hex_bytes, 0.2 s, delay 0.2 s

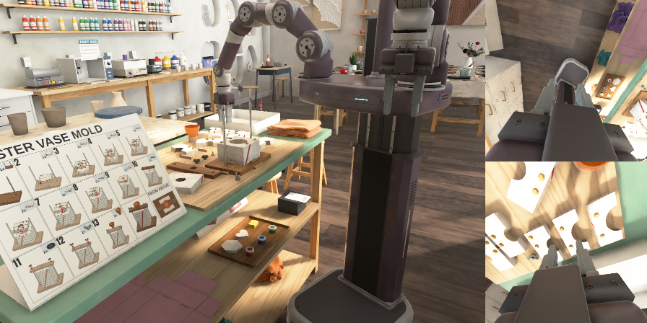R -90 350 1555, 1 100 -1, -68 2 73, 38. L 330 151 722, 0 100 1, -86 0 52, 42. Base. Camera 1307, -1 34 94, 100 3 0

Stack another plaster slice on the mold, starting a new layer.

80081685D7F47FF7839848027FC8018008008008D4800800800
